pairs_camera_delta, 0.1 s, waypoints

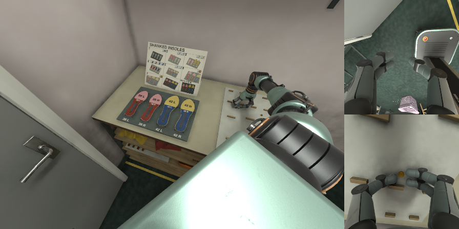R 460 -48 878, 0 61 79, -100 -6 5, 15, tips 0 -17 129, 12 15 131, -12 15 131. L -327 549 508, -9 69 72, 86 -31 40, 30, tips 0 24 145, 12 -23 147, -12 -23 147. Base. Head -36 52. Camera 1512, 0 -61 -79

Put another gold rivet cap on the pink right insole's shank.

R: position x=+0 y=+0 z=+0 rotation rx=+0.1 ry=+0.1 rz=+0.0 grip=-1 thumb thumb_x=+0 thumb_y=+0 thumb_z=+0 index index_x=+0 index_y=+0 index_z=+0 middle middle_x=+0 middle_y=+0 middle_z=+0 | L: position x=+0 y=+0 z=+0 rotation rx=+0.1 ry=-0.1 rz=-0.4 thumb thumb_x=+0 thumb_y=+0 thumb_z=+0 index index_x=+0 index_y=+0 index_z=+0 middle middle_x=+0 middle_y=+0 middle_z=+0 | base forward=+0 left=+0 turn_left=+0.0
